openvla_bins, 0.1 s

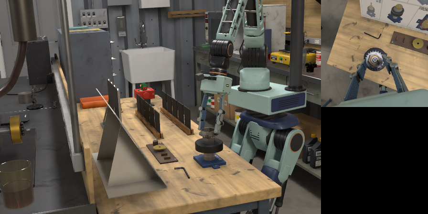R 177 69 1506, -16 99 1, -75 -12 65, 56. Base. Camera 1419, -5 -97 -24

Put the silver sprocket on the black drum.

128 130 128 127 128 128 85 128 128 128
